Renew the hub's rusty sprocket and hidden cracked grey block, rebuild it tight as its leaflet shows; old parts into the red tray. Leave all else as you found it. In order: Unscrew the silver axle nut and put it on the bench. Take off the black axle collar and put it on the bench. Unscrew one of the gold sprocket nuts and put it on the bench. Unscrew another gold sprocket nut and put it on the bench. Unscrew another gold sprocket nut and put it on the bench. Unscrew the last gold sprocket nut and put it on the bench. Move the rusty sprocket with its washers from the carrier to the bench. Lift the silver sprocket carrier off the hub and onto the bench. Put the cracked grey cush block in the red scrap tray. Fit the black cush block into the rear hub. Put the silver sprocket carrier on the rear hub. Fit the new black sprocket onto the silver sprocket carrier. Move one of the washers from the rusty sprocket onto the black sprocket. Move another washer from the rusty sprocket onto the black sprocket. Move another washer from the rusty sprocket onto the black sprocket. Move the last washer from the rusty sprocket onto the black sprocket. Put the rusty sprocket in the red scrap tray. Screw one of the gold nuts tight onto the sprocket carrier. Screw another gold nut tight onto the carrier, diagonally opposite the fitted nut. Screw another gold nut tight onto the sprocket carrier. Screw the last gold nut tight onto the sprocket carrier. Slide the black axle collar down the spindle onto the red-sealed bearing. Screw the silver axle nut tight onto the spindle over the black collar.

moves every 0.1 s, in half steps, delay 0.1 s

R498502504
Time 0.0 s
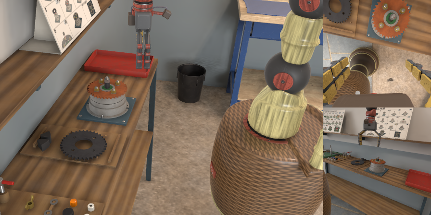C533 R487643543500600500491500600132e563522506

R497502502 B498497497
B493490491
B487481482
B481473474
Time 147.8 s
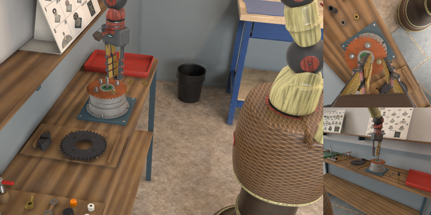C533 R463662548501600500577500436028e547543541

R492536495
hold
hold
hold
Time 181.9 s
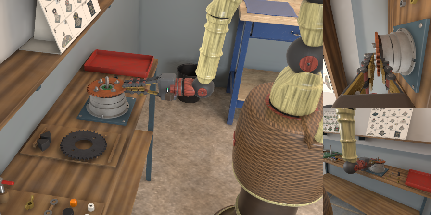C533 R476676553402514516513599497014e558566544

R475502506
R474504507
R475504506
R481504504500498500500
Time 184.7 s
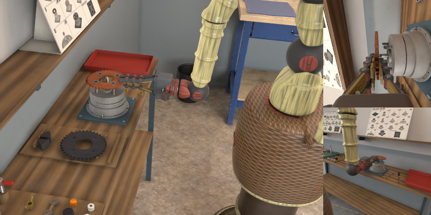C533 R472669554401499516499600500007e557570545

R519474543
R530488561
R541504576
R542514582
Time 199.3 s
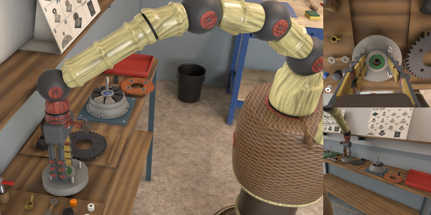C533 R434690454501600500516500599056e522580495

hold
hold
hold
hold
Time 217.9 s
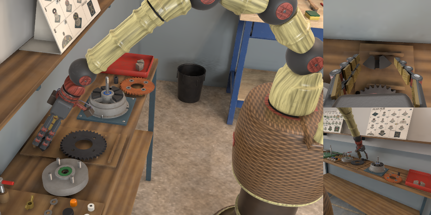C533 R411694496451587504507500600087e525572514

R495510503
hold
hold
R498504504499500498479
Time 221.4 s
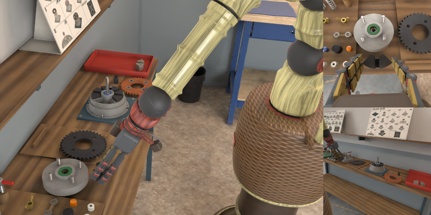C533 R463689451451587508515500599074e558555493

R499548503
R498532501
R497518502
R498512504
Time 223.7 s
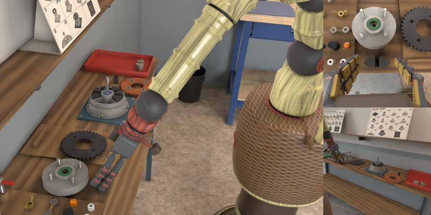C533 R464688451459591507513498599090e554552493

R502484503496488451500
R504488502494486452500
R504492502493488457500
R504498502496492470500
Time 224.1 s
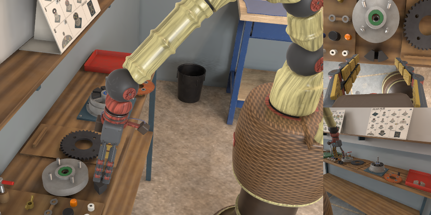C533 R464684451490599501503499600090e545554495

R502504503497496483500
hold
hold
hold
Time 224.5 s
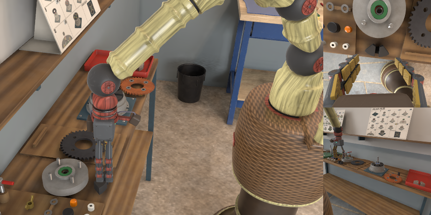C533 R465684451500600499500501600090e542556496

hold
hold
hold
R498510504
R499518503502500499500
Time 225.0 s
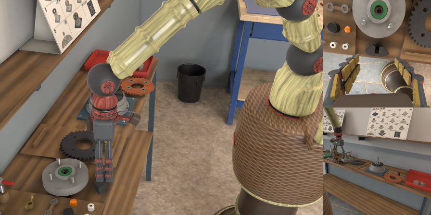C533 R465684451500600499500501600090e542556496

R498530501
R498538501
R499540503
R498536504
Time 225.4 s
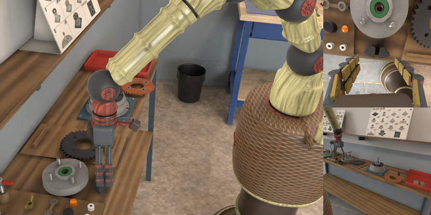C533 R465690451500600500500500600090e540560494

R498526504
R498518504
hold
R499506503
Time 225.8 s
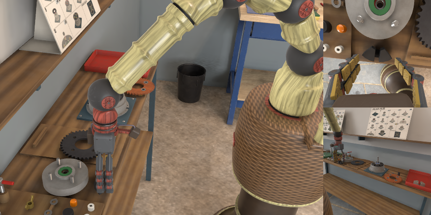C533 R465695451500600500500500600090e539561493

R499504503499500498476
hold
hold
hold
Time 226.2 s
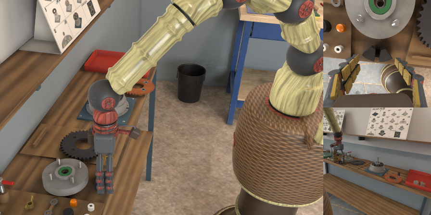C533 R466695451501600500501500600090e539562493

hold
hold
hold
hold
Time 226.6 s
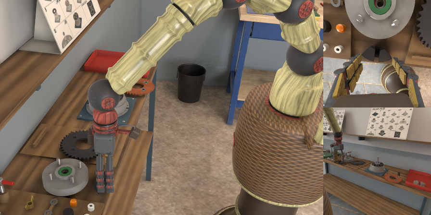C533 R466695451501600500501500600076e539562494

hold
hold
hold
R498504504500500500492
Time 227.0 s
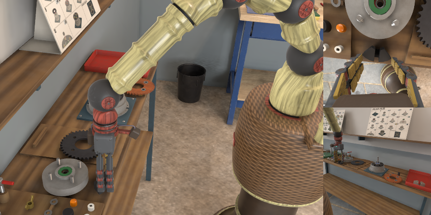C533 R466695451501600500501500600073e539562493

hold
hold
hold
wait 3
R498494504
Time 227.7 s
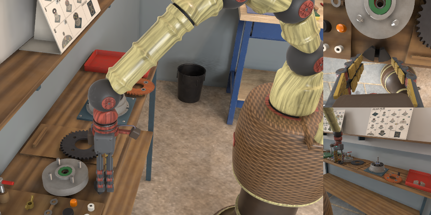C533 R466695451501600500501500600073e539561493

R496480505
R496460509
R496450521499502498500
R490452550499510498500
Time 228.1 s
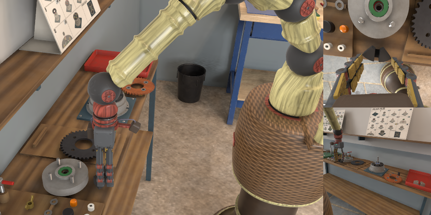C533 R465687452500600500501500600073e541557496

R486466581501520497500
R481480605499538498500
R480486617502556499500
R480488622502568499500
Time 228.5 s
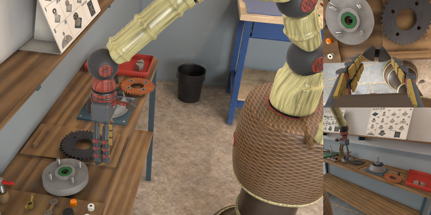C533 R463680473500600499529500596073e542552507

R480488622502574499500
R480488622501574497500
R480488622501574497500
R480490622502574499500
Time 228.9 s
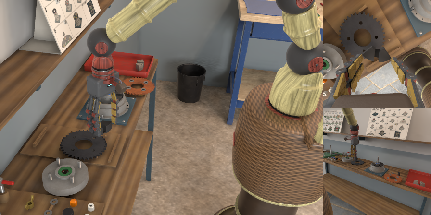C533 R459676499501600499575500566073e541550519

R480490622502574499500
R480490622502572499500
R481492619502568499500
R481498612502552499500
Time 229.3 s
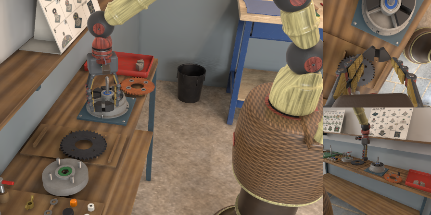C533 R456673525501600498599499517073e540550532

R480504598502536499500
R486510569502518499500
R492512537
R497508514
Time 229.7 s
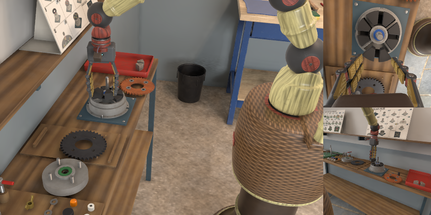C533 R453674541501600498600499500073e538553539

R498506504
hold
hold
hold
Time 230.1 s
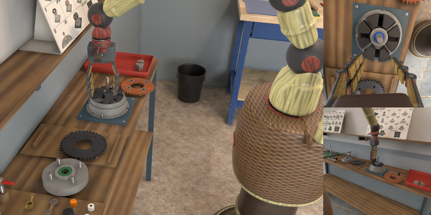C533 R454674541501600499600499501073e538553539

R498506504
R498508504
R498510504500498500500
R498510504
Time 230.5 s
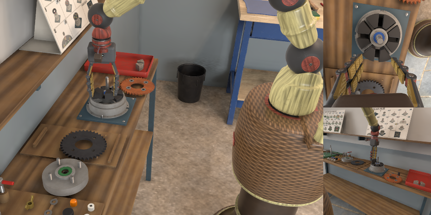C533 R454675541501600499600499501073e538553539

R498512504
R497514502
R497516502
R497516502
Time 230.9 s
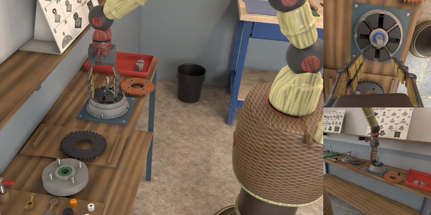C533 R454677541501600499600499502073e538554539

R497516502
R497514502
R497514502
R497514502
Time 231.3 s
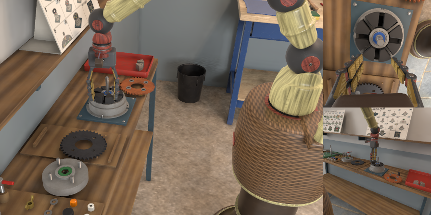C533 R454680541501600499600499502073e537555539

R497516502
R495516503
R496516505
R498514504
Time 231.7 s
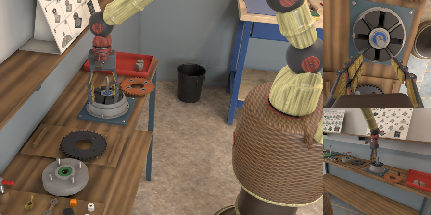C533 R454682541501600499600499502073e536556539

R497514502
R497514502
R497514502
hold
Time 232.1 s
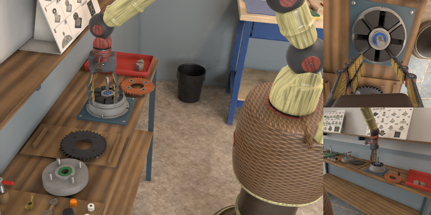C533 R454683541500600499600500502073e535557539

R498504504
hold
hold
hold
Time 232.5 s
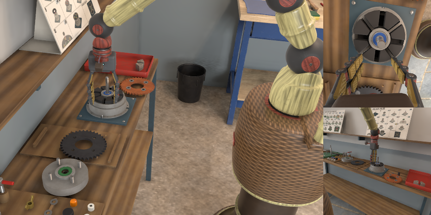C533 R454683541500600499600500502073e536557540

hold
hold
R497504502499500498512
hold
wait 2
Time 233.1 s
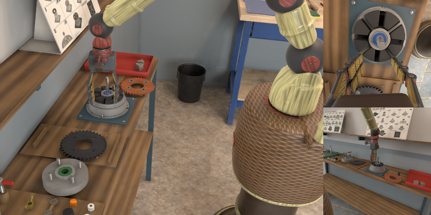C533 R454683541501600499600499502075e535557540

hold
hold
R497504502
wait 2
R497498502
R497490502500500500487
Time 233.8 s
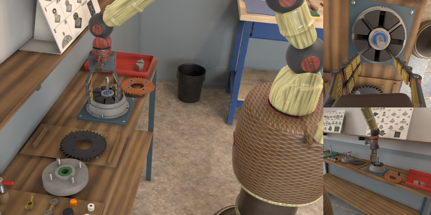C533 R454683541501600499600499502085e536557540

R497482502
R496478498
R491482477
R486488453499496498500
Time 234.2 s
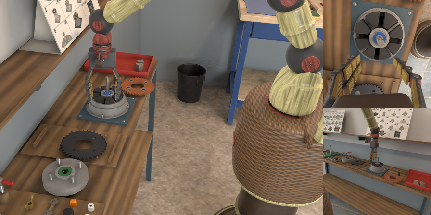C533 R453678540500600499600500502085e537554538

R479496419501486497500
R474502394500474500500
R472504384500458500500
R472504384500444500500
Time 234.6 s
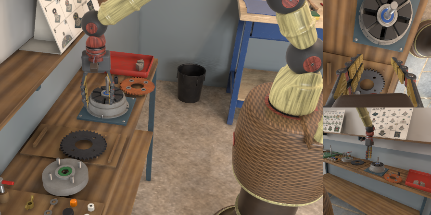C533 R449677521501600499599499516072e535556528

R472502384500436500500
R472502384498436501500
R472504384497436499500
R472504384497436499500
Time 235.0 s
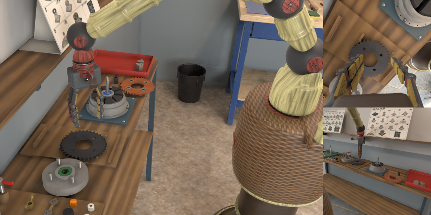C533 R443676495501600500580499559072e531560515

R472504384498436501500
R472502384498436501500
R474502387500438500500
R476504398500444500500
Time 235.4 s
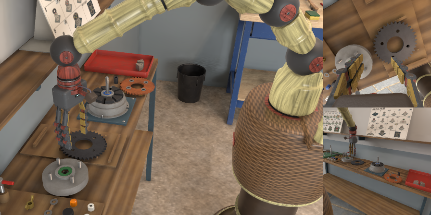C533 R438676469501600501543499590072e527568502

R481504425498458501500
R488504456498474501500
R494502483498488501500
R497504499
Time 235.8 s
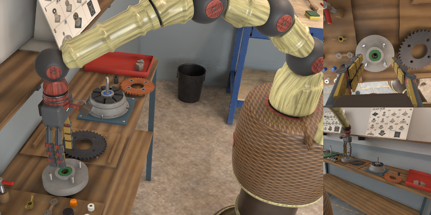C533 R434676453500600502516498599072e525573496

hold
hold
hold
hold
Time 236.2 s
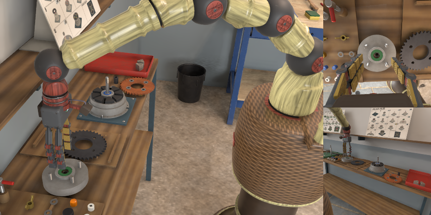C533 R434676453500600501516499599072e525573496

R499510503
R499520503
R499532503499498498500
R498540501
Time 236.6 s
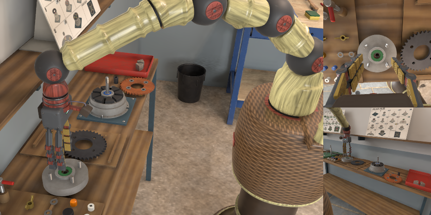C533 R434679453500600501516499599072e524575495

R499542503
R499540503
R499536503
R499530503
